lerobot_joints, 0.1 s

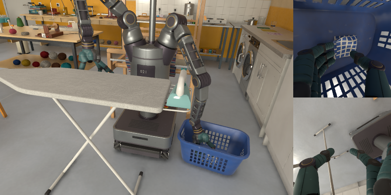R joints 45 23 20 142 -76 26 -104, 376 -369 765, 0 0 -100, -85 53 0, 60, tips 0 -46 232, 37 164 207, 0 43 235, -37 164 207. L joints 55 117 -29 63 11 -38 -150, 172 591 59, 11 43 -90, 23 87 44, 60, tips 0 46 232, 37 -43 235, 0 -43 235, -37 -42 235. Torso joints 16. Camera 1642 345 1340, -87 -19 -46, -23 97 3
{"right_j1.pos": 45.2, "right_j2.pos": 22.8, "right_j3.pos": 19.5, "right_j4.pos": 141.5, "right_j5.pos": -75.8, "right_j6.pos": 25.6, "right_j7.pos": -103.6, "right_grip.pos": 30, "right_thumb_x.pos": 0.0, "right_thumb_y.pos": -45.5, "right_thumb_z.pos": 231.6, "right_index_x.pos": 36.8, "right_index_y.pos": 163.9, "right_index_z.pos": 206.6, "right_middle_x.pos": 0.0, "right_middle_y.pos": 42.9, "right_middle_z.pos": 234.7, "right_ring_x.pos": -36.8, "right_ring_y.pos": 164.0, "right_ring_z.pos": 206.9, "left_j1.pos": 55.3, "left_j2.pos": 117.4, "left_j3.pos": -28.9, "left_j4.pos": 62.9, "left_j5.pos": 10.8, "left_j6.pos": -37.8, "left_j7.pos": -149.9, "left_grip.pos": 30, "left_thumb_x.pos": 0.0, "left_thumb_y.pos": 45.7, "left_thumb_z.pos": 232.1, "left_index_x.pos": 36.8, "left_index_y.pos": -42.7, "left_index_z.pos": 234.7, "left_middle_x.pos": 0.0, "left_middle_y.pos": -43.1, "left_middle_z.pos": 234.8, "left_ring_x.pos": -36.8, "left_ring_y.pos": -42.3, "left_ring_z.pos": 234.7, "t1.pos": 15.8}

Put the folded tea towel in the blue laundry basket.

{"right_j1.pos": 45.2, "right_j2.pos": 22.8, "right_j3.pos": 19.5, "right_j4.pos": 141.5, "right_j5.pos": -75.8, "right_j6.pos": 25.6, "right_j7.pos": -103.6, "right_grip.pos": 30, "right_thumb_x.pos": 0.0, "right_thumb_y.pos": -45.6, "right_thumb_z.pos": 231.5, "right_index_x.pos": 36.9, "right_index_y.pos": 164.1, "right_index_z.pos": 206.4, "right_middle_x.pos": 0.0, "right_middle_y.pos": 42.9, "right_middle_z.pos": 235.2, "right_ring_x.pos": -36.9, "right_ring_y.pos": 164.0, "right_ring_z.pos": 206.9, "left_j1.pos": 55.0, "left_j2.pos": 117.3, "left_j3.pos": -28.8, "left_j4.pos": 63.7, "left_j5.pos": 11.0, "left_j6.pos": -38.3, "left_j7.pos": -149.8, "left_grip.pos": 30, "left_thumb_x.pos": 0.0, "left_thumb_y.pos": 45.7, "left_thumb_z.pos": 232.0, "left_index_x.pos": 36.9, "left_index_y.pos": -43.0, "left_index_z.pos": 234.6, "left_middle_x.pos": 0.0, "left_middle_y.pos": -43.2, "left_middle_z.pos": 234.8, "left_ring_x.pos": -36.9, "left_ring_y.pos": -42.5, "left_ring_z.pos": 234.5, "t1.pos": 15.8}
